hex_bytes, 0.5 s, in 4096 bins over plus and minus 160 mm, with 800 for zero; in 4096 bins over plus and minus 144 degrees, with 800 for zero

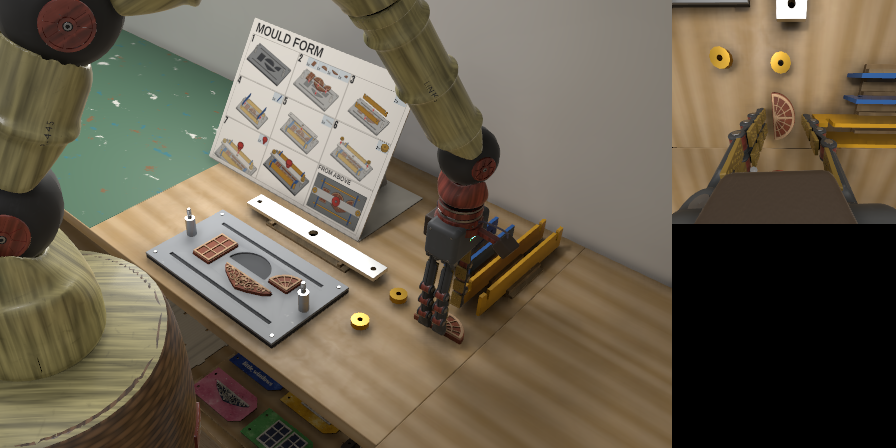R 179 794 843, -1 100 0, 64 1 76, 57. Base. Camera 834, 1 60 80, 100 -1 0

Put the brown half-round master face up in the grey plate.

7FD8008917FD803807BF6800800800
